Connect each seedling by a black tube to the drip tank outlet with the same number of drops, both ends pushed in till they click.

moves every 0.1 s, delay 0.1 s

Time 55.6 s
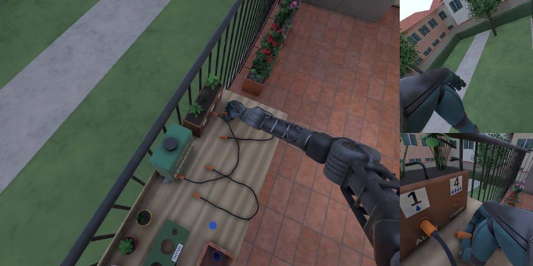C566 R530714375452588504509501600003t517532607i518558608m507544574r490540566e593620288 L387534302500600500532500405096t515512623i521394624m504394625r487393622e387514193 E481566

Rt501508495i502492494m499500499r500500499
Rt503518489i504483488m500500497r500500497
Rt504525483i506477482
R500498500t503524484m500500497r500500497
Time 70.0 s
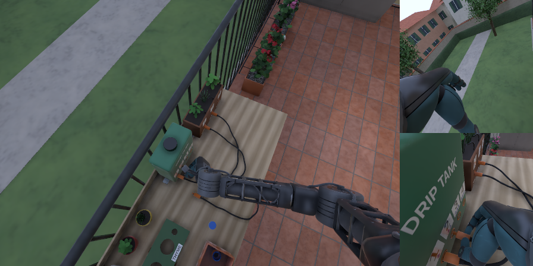C566 R487703302444582495543535583002t518533608i518554610m507545563r490543555e590638263 L387534302500600500532500405096t515512623i521394624m504394625r487393622e387514193 E481566

Rt503522485i506475479
Rt504525482i507473476
Rt504527480i507472473
R496497503
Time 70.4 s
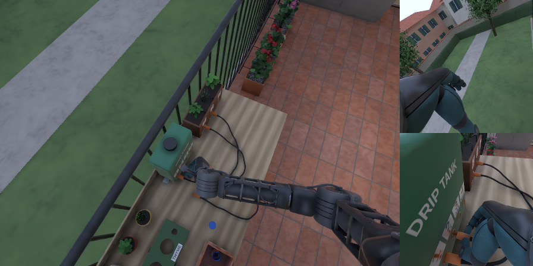C566 R487703302444583496545535582002t517533608i518554610m507545563r490543555e589638263 L387534302500600500532499405096t515512623i521394624m504394625r487393622e387514193 E481566

R494496504501503501500
R492494506501506501500
R489494507502507502500e489503501
R488494508502507502500
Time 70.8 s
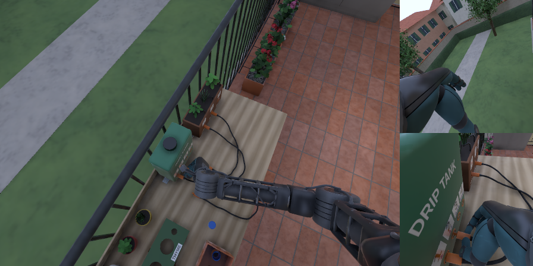C566 R486702302444583498548535580001t516534608i518555611m507545563r490543555e588639262 L387534302500600499532499405096t515512623i521394624m504394625r487393622e386514193 E481566

R487493509502508502500
R485493509502508503500
R484493509502507503500
R484493509502507502500
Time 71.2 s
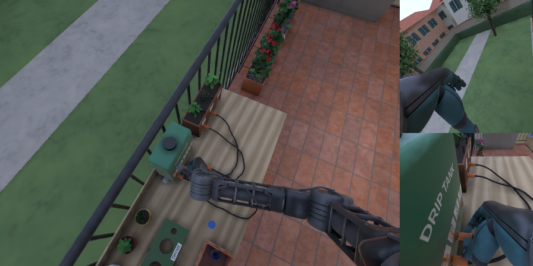C566 R484701303443582506556534575001t514535606i518557611m507545563r490543555e584640261 L387534302500600499532499405096t515512623i521394624m504394625r487393622e386514193 E481566

R485494510502505502500
R485494510
hold
hold
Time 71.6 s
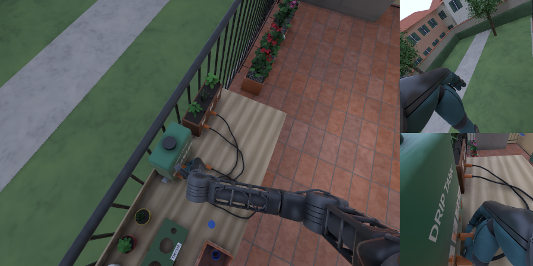C566 R484701303443581510561533572000t512536606i518558611m507545563r490544556e582641260 L387534302500600499532499405096t515512623i521394624m504394625r487393622e386514193 E481566

R485494510501505501500t508523483
R484494510501509499500
R484494511501509500500
R486493511501505501500
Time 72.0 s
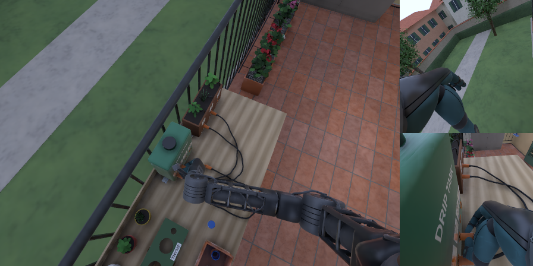C566 R483701303445582514566533568000t512536605i518558611m507545563r490544556e579642259 L387534302500600499532499405096t515512623i521394624m504394625r487393622e386514193 E481566

hold
hold
R490495510500495501500
R492497510499489500500
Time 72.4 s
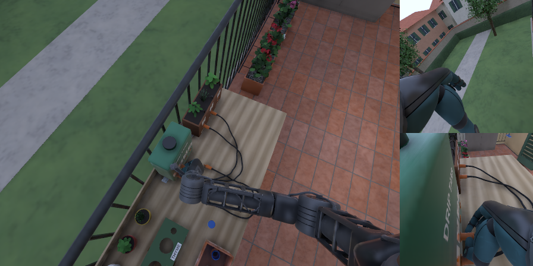C566 R482701304446583516569532565000t511536605i518558611m507545563r490544556e577643258 L387534301500600499532499405096t515512623i521394624m504394625r487393622e386514193 E481566

R494498509498485500500e509493515
R497500507498484500500e512492516
R501501505499483501500
R504502503500484502500
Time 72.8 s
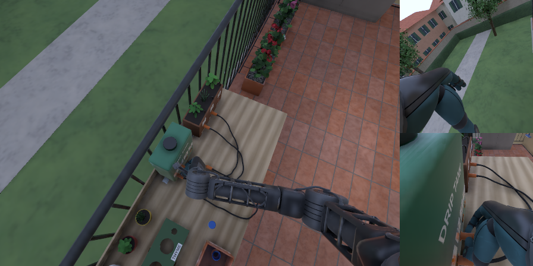C566 R483702304445583503555534576000t512536605i518558611m507545563r490544556e583640262 L387534302500600499532499405096t515512623i521394624m504394625r487393622e387514193 E481566

R505501501501489502500
R505501500
hold
R504501500
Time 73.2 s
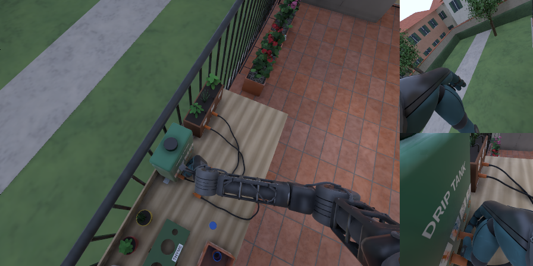C566 R484702303443582494541535584001t516535606i518557611m507545563r490544555e589638264 L387534302500600500532500405096t515512623i521394624m504394625r487393622e387514192 E481566

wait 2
R503501501t502513492i503482489
R503500501t499500500i500499500
R502500501t500498500i500502500
R502499500t500496499i499505499
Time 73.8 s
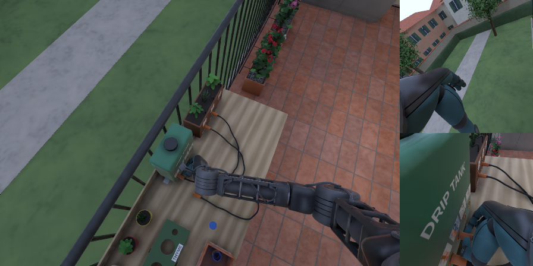C566 R484702303443582494541535584001t516534607i519556611m507545563r490544555e589638264 L387534302500600500532500405096t515512623i521394624m504394625r487393622e387514193 E481566

R505493497500500499500t501491499i499512498m500499503r500499502
R510485493501500499500t501488499i499513497m500499506r500499505
R517481482504500496500t501495500i499508498r500499506e516496496
R523483470506500492500i499502499m499500506r500499505e517497492
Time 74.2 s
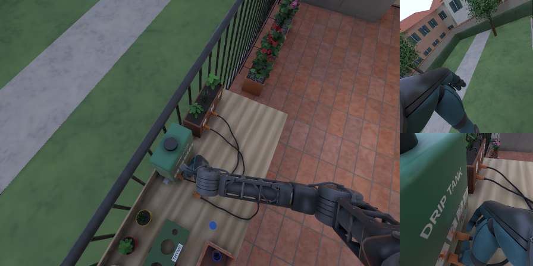C566 R486699302444582495542534584014t516526606i518567609m507544565r490543557e591637264 L387534302500600500532500405096t515512623i521394624m504394625r487393622e387514193 E481566

R524490460509500488500i500498500m499500506r500499505e512501486
R522497456511500486500r500498504e505505482
R520508455511500486500t500501500i500499500m500500503e500507480
R518517459510500488500r500499502e497508480
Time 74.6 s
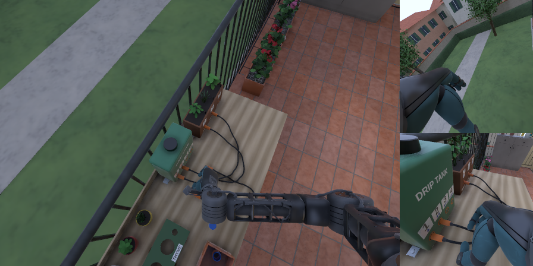C566 R497694288457590505546516587016t517525606i517568608m506543573r490541564e596638258 L387534302500600500532500405096t515512623i521394624m504394625r487393622e387514192 E481566

R513525470507500492500e496507484
R508527482504501496500e496505489
R504518492
R501507497500500499500
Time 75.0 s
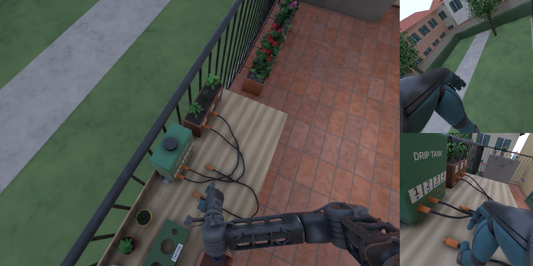C566 R503703275469594516547501588015t517526606i517568608m506543574r490540566e595640252 L387534302500600500532500405096t515512623i521394624m504394625r487393622e387514193 E481566

hold
hold
hold
hold
R495504503
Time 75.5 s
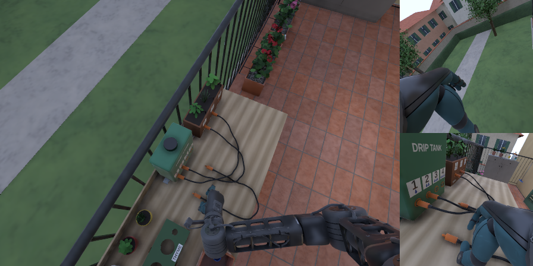C566 R503705274469594516547500588015t517526606i517568608m506543574r490540566e595640251 L387534302500600500532500405096t515512623i521394624m504394625r487393622e387514193 E481566

R489509506
R487512506
R489513505500499500500
R493514504
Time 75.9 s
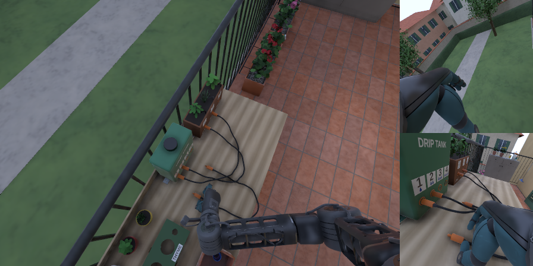C566 R500708276469594516547500588015t517526606i517568608m506543574r490540566e591642251 L387534302500600500532500405096t515512623i521394624m504394625r487393622e387514193 E481566

R495512503
R498507501
R500503500
hold
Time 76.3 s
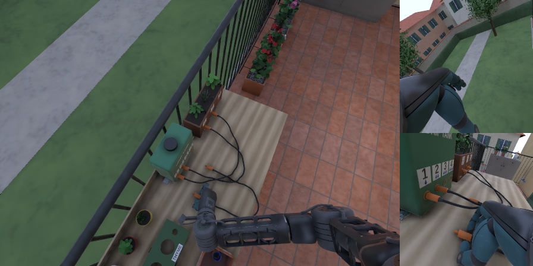C566 R497713277469594516546500589015t517526606i517568608m506543574r490540566e588643251 L387534302500600500532500405096t515512623i521394624m504394625r487393622e387514193 E481566

hold
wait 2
Rt501504500i501495500
hold
Rt501504500i501495500
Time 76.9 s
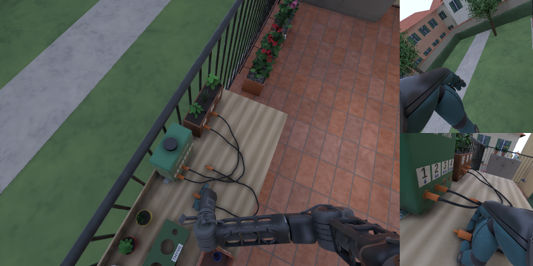C566 R497713277469594516546500589012t517527607i518566608m506543574r490540566e588643251 L387534302500600500532500405096t515512623i521394624m504394625r487393622e387514193 E481566

Ri500495500
Rt500502500i500495500
Rt499498500i500495500
Rt500496500i501495500
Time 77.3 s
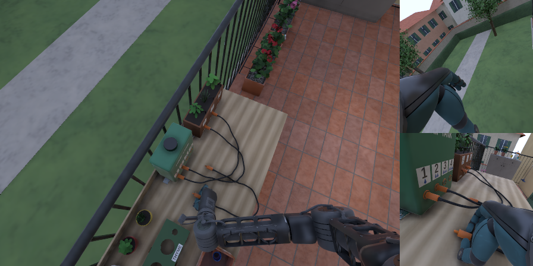C566 R498713277469594516546500589006t518531607i518560608m506543574r490540566e588643251 L387534302500600500532500405096t515512623i521394624m504394625r487393622e387514193 E481566

Rt500496500i501495500
Rt500498500i501495500
Ri501495500
Rt500503499i500497498
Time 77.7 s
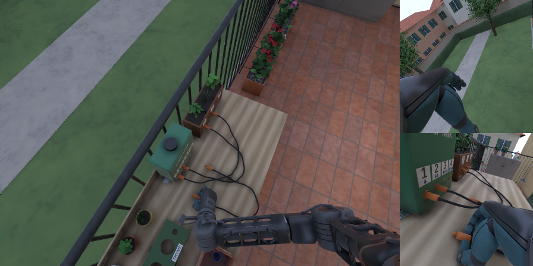C566 R498713277469594516546500589007t517527607i519555608m506543574r490540566e588643251 L387534302500600500532500405096t515512623i521394624m504394625r487393622e387514193 E481566

Rt501514494i502489492m500500498r500500498
Rt503524489i504482485m500500497r500500497
Rt503526486i505478482m500500497
R500495500i506477480m500500497r500500497
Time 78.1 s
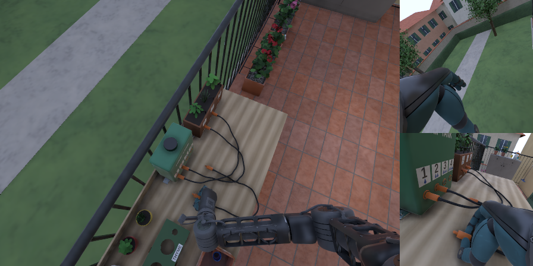C566 R498713277469594516546500589002t518532606i519554608m506543572r490540564e588643251 L387534302500600500532500405096t515512623i521394624m504394625r487393622e387514193 E481566

R500486501t502525484i506475479m500500497r500500497
R500475506498500502500i506474478m500500497e508495508
R501464513496500505500i506474478m500500497r500500497e514492513
R502462526495500507500e518489517
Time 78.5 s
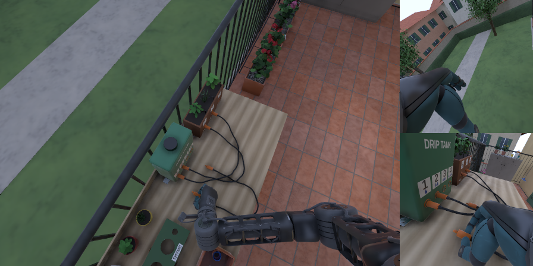C566 R497706278467593514546503589001t518534607i519555609m506544568r490540561e590642252 L387534302500600500532500405096t515512623i521394624m504394625r487393622e387515193 E481566

R503469538493500509500m500500497r500501497e519486520
R504480549492500510500e519484522
R505490555492500510500t502523483m500500497r500501498e517484522
R505500555492500510500e512485521
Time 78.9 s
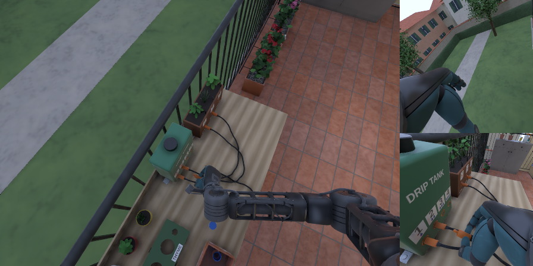C566 R498694295455589504545518587001t518534607i519555609m506544565r490541558e598636260 L387534302500600500532500405096t515512623i521394624m504394625r487393622e387514192 E481566

R503508553492501510500e506488518
R501515544494501508500m500501499r500501499
R499521531496500505500
R498519517
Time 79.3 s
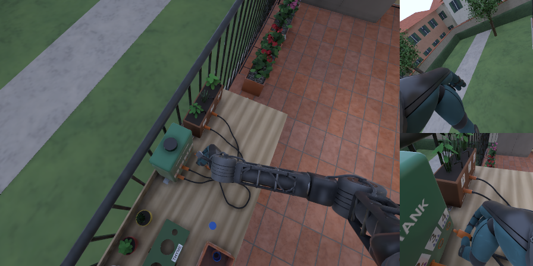C566 R499698315445583496543533584001t518534607i519555609m506544563r490542556e600632267 L387534302500600500532500405096t515512623i521394624m504394625r487393622e387515192 E481566

R499510507500500501500
hold
hold
hold
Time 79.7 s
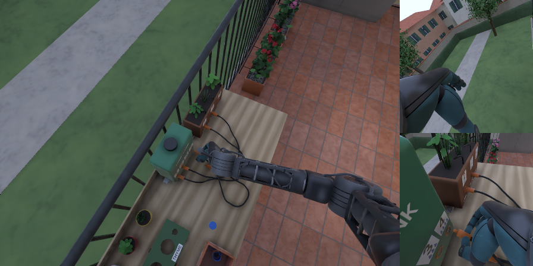C566 R498702318443582495542534584001t518534607i519555609m506545563r490542556e598632268 L387534302500600500532500405096t515512623i521394624m504394625r487393622e387514193 E481566

hold
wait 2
R498501500499499499500
R497502501498497497500
R497502502498496496500
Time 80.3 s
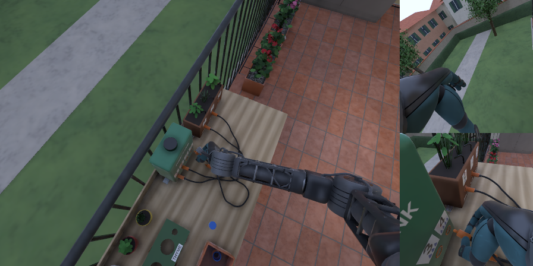C566 R498703318444583494542534584001t518534607i519555609m506545563r490542556e598632269 L387534302500600500532500405096t515512623i521394624m504394625r487393622e387514193 E481566

R497502502498497497500
R496501502499498497500
R494500502499498498500
R495500502
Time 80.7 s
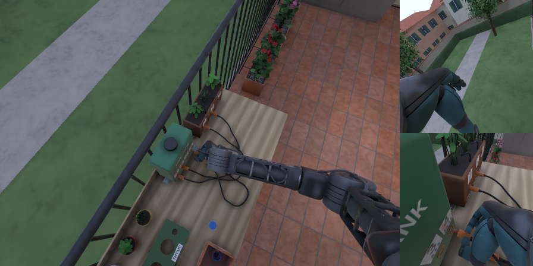C566 R497703319449585490540534585001t518534607i519555609m506545563r490542556e595632271 L387534302500600500532500405096t515512623i521394624m504394625r487393622e387514193 E481566

R498501502t501523483i506473476r500501500
R499501501
R499501501
R499502501
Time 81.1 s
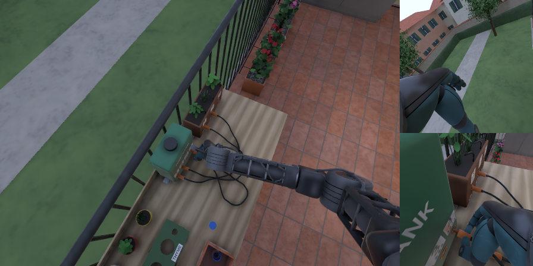C566 R496704319449585489539534585001t518534607i519555609m506545563r490543556e594632272 L387534302500600500532500405096t515512623i521394624m504394625r487393622e387514193 E481566

hold
R499500501
R498499501500501499500
R496497502500502499500
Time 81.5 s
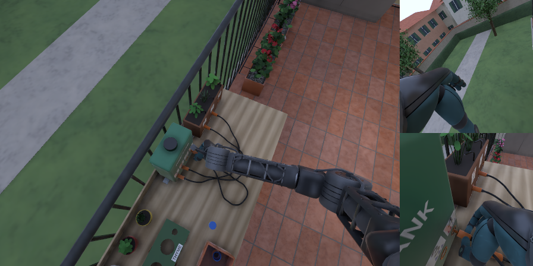C566 R496704319449585489539534585001t518534607i519555609m506545563r490543556e593632272 L387534302500600500532500405096t515512623i521394624m504394625r487393622e387514193 E481566

R495495502500503500500
hold
hold
hold
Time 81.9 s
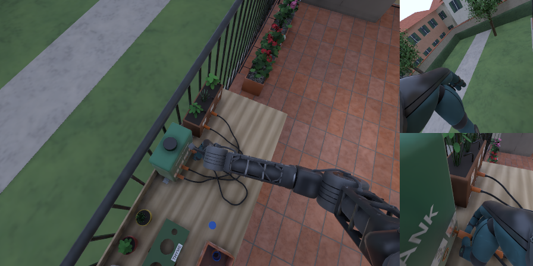C566 R495703320450586490542534584001t517534607i519555610m506545563r490543556e592633272 L387534302500600500532500405096t515512623i521394624m504394625r487393622e387514193 E481566

hold
R494496503503504503500
R492494504504508506500
R490494504505509507500e496504495
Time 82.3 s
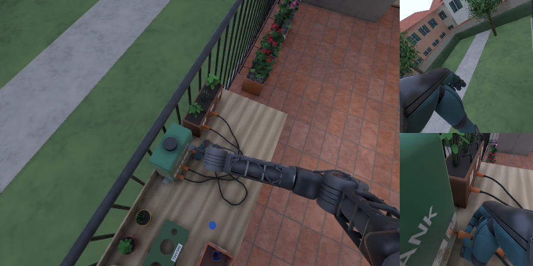C566 R495703320448585494545533583001t516534607i519556610m506545563r490543556e591633271 L387534302500600500532499405096t515512623i521394624m504394625r487393622e387514193 E481566

R487493506505508506500t504522484i507473475
R486492507504508505500
R484492507503507504500t507523483i507473477
R484492507503507503500
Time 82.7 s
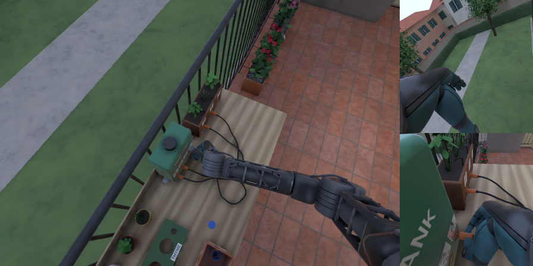C566 R493703321443582505553533578000t513535607i518557610m506545563r490543556e590635268 L387534302500600499532499405096t515512623i521394624m504394625r487393622e386514193 E481566

R483491508503506502500
R483492508502504502500
hold
Rt509524482i507470475
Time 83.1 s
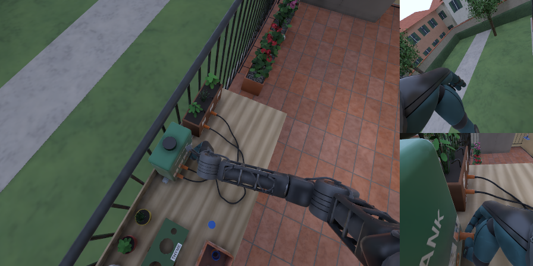C566 R492702322443581511559531575000t511536606i518557610m506545563r490543556e587637267 L387534302500600499532499405096t515512623i521394624m504394625r487393622e386514193 E481566

hold
hold
hold
R490495506500494501500
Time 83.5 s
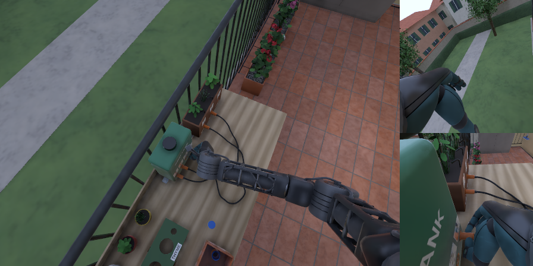C566 R492702322443581511559531575000t511536606i518557610m506545563r490543556e587637267 L387534302500600499532499405096t515512623i521394624m504394625r487393622e386514193 E481566

R492496506499489500500
R494498505498486500500
R496499504497486500500
R499500502498488500500
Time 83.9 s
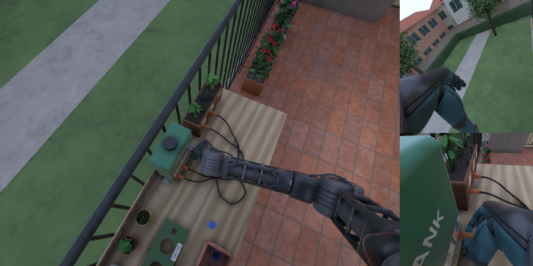C566 R492703321443582500548533581000t513535606i518557610m506545563r490543556e590635269 L387534302500600499532499405096t515512623i521394624m504394625r487393622e387514193 E481566

R502501500499491500500
R503501499
R503502498
hold
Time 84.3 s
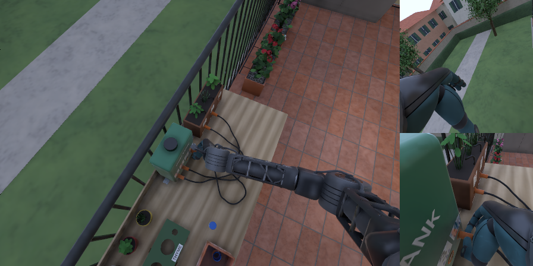C566 R493703321443582493539534585001t515535607i519557610m506545563r490543556e593633270 L387534302500600500532500405096t515512623i521394624m504394625r487393622e387515192 E481566

hold
R502501499t502514492i503483490
R501501499t499500500i500499500
Rt500498500i500502500
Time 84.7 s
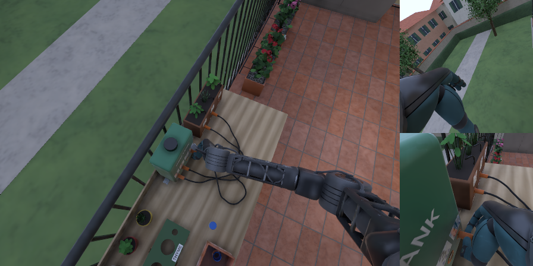C566 R493703321444582493539534585001t516535607i519556610m506545563r490543556e593633270 L387534302500600500532500405096t515512623i521394624m504394625r487393622e387515192 E481566

R501500499t500496500i500504500
R504494498t500491499i499511498m500499503r500499502e507496503
R508487496501500500500t500488500i498513497m500500506r500498506
R516483494503501499500t501494500i498509498m500498507r500497507
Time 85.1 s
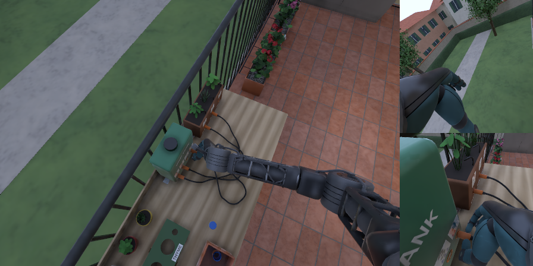C566 R494701320444582493539534585011t516528607i518564609m506544564r490543557e594632271 L387534302500600500532500405096t515512623i521394624m504394625r487393622e387514193 E481566

R524483490505503497500t501500500i499502500m500500506r500498506
R529487488508506495500i500498500m500500505r500499504
R531492488510507493500m500501504r500500503
R529497489511508493500e514498488
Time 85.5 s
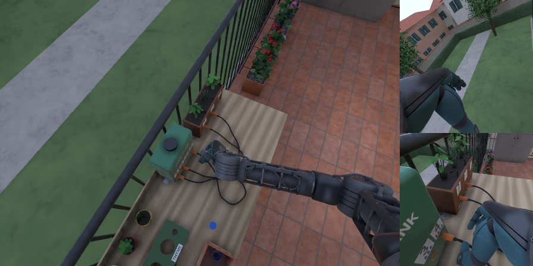C566 R505695317448585504546524586016t516525607i517569608m506543572r490540564e603630268 L387534302500600500532500405096t515512623i521394624m504394625r487393622e387514192 E481566

R527502490512508493500t501500500
R526511492511507493500
R524520492509506494500
R519525494505504496500
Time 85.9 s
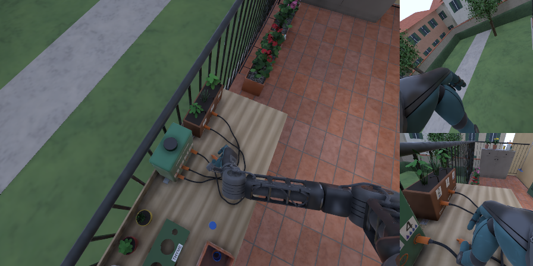C566 R517697314458588523556505583015t517525607i517568608m506544574r490540566e608630262 L387534302500600500532500405096t515512623i521394624m504394625r487393622e387514193 E481566

R513524496503502498500
R507515498
hold
hold
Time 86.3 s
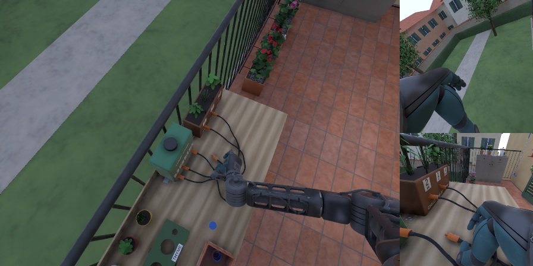C566 R522705312461588528558500581015t517525607i517568608m506544574r490540566e608631258 L387534302500600500532500405096t515512623i521394624m504394625r487393622e387514193 E481566

hold
R495504505500504500500e491504504
R490508510500507500500
R487511512500507500500
R490513510500506500500
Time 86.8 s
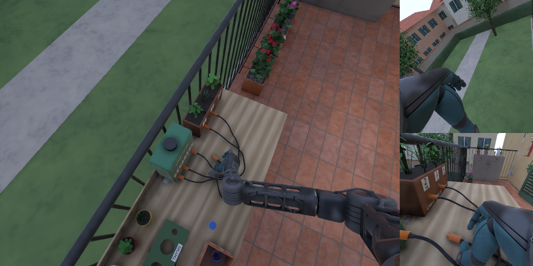C566 R520707314463588530562500578015t517525607i517568608m506544574r490540566e604633259 L387534302500600500532500405096t515512623i521394624m504394625r487393622e387514192 E481566

R494515507500504500500
R495514504t500501500
R498509502
hold
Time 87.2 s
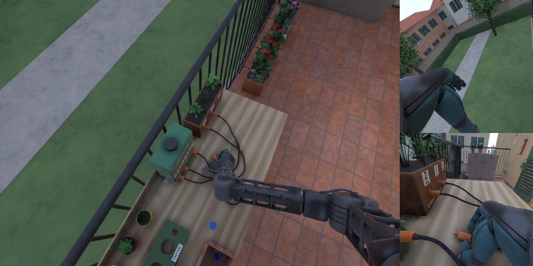C566 R517713317464588532567500574015t517525607i517568608m506544574r490540566e597637259 L387534302500600500532500405096t515512623i521394624m504394625r487393622e387514193 E481566

hold
hold
Rt499500499
Rt500505500i501495500
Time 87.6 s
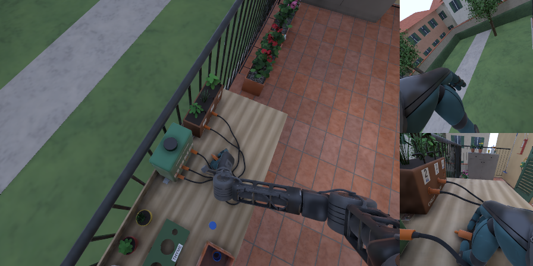C566 R516713318464588532567500574015t517526607i517568608m506544574r490540566e597637259 L387534302500600500532500405096t515512623i521394624m504394625r487393622e387514193 E481566

R501500499
Ri501495500
R501500499i500495500
Ri500495500
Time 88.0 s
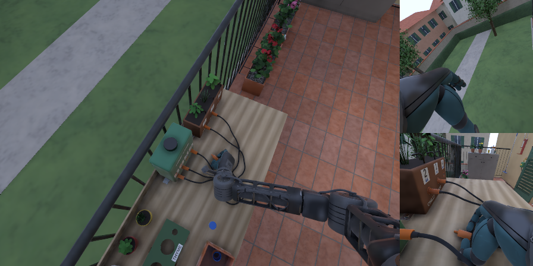C566 R517713317464588532567500574008t517531607i518563608m506544574r490540566e597637259 L387534302500600500532500405096t515512623i521394624m504394625r487393622e387514193 E481566

Rt500497500i500495500
Rt500496500i501495500
Ri501495500
Ri501495500
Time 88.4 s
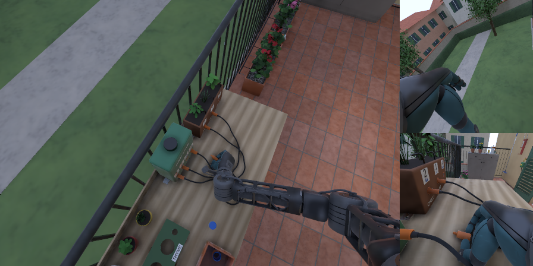C566 R517713317464588532567500574007t517528607i519557608m506544574r490540566e597637259 L387534302500600500532500405096t515512623i521394624m504394625r487393622e387514193 E481566

Ri500495500
Ri500495500
Rt501506498i501496497
R500496500t502517493i503487490m500500498r500500498
